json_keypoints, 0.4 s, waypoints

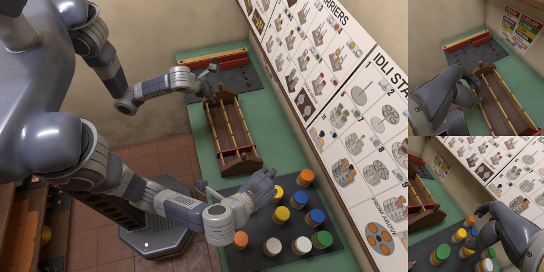R 479 -265 242, 32 20 -93, 80 48 37, 71, tips 15 4 125, 23 90 126, 6 90 125, -10 40 66, -21 39 60. L 435 144 190, 41 -23 -88, -12 -97 20, 20, tips 15 -29 125, 24 -64 125, 6 -64 125, -10 -40 66, -21 -39 60. Base. Camera 308 -485 944, 6 52 -85, 97 -22 -6
{"right": {"points": [440.8, -288.3, 353.6, 442.8, -286.4, 225.3, 515.1, -243.0, 259.3], "thumb": [15.1, 3.9, 124.8], "index": [23.4, 89.9, 125.6], "middle": [6.2, 89.7, 125.2], "ring": [-9.9, 40.0, 65.8], "little": [-21.1, 39.1, 59.5]}, "left": {"points": [386.2, 171.4, 296.4, 432.8, 124.5, 194.4, 437.5, 163.0, 186.5], "thumb": [15.0, -29.4, 124.5], "index": [23.8, -63.9, 125.2], "middle": [6.2, -64.0, 125.0], "ring": [-9.9, -40.3, 65.7], "little": [-21.3, -39.0, 59.6]}, "base": [0.0, 0.0, 0.000]}

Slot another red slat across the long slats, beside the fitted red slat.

{"right": {"points": [441.0, -288.0, 353.6, 442.6, -286.4, 225.2, 515.4, -242.6, 259.3], "thumb": [15.3, 3.1, 124.7], "index": [23.4, 89.7, 125.6], "middle": [6.4, 90.1, 125.2], "ring": [-10.7, 40.1, 66.1], "little": [-21.4, 39.1, 59.2]}, "left": {"points": [375.6, 314.1, 295.7, 420.4, 273.9, 190.0, 423.5, 313.4, 183.9], "thumb": [15.2, -28.8, 123.8], "index": [23.8, -63.5, 125.2], "middle": [6.2, -63.6, 124.9], "ring": [-9.9, -40.3, 65.3], "little": [-20.9, -39.0, 59.0]}}
